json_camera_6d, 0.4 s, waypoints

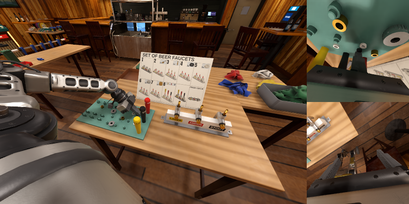R 423 88 126, 0 74 67, 82 38 -42, 110. L -80 65 575, 61 66 45, 17 -66 73, 0. Base. Head 34 42. Camera 461, 0 -74 -67
{"right": {"position": [0.423, 0.088, 0.126], "rotation": [0.567, -0.552, 0.612, 0.824, 0.380, -0.420], "gripper": 0.110}, "left": {"position": [-0.080, 0.065, 0.575], "rotation": [-0.777, 0.366, 0.511, 0.170, -0.661, 0.731], "gripper": 0.000}, "base": [0.000, 0.000, 0.000], "head": [0.602, 0.735]}

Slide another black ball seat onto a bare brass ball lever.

{"right": {"position": [0.423, 0.088, 0.127], "rotation": [0.567, -0.552, 0.612, 0.824, 0.380, -0.420], "gripper": 0.110}, "left": {"position": [-0.081, 0.062, 0.574], "rotation": [-0.788, 0.350, 0.507, 0.179, -0.657, 0.732], "gripper": 0.000}, "base": [0.000, 0.000, 0.000], "head": [0.600, 0.733]}
